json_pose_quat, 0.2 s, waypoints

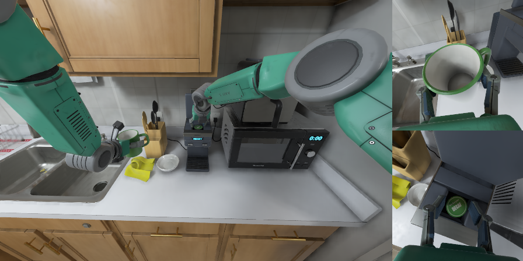R 739 -9 290, 54 10 -83, 18 -98 0, 51. L 595 280 274, 90 0 -44, 0 -100 0, 78. Base. Head 0 30. Camera 136 2 604, 86 0 -50, 0 -100 0
{"right": {"position": [0.739, -0.009, 0.290], "rotation": [0.026, -0.953, -0.088, -0.288], "gripper": 0.051}, "left": {"position": [0.595, 0.280, 0.274], "rotation": [0.001, 0.849, 0.001, 0.529], "gripper": 0.078}, "base": [0.000, 0.000, 0.000], "head": [0.000, 0.524]}

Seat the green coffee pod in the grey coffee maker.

{"right": {"position": [0.739, -0.010, 0.289], "rotation": [0.026, -0.954, -0.088, -0.287], "gripper": 0.058}, "left": {"gripper": 0.068}, "head": [0.002, 0.522]}
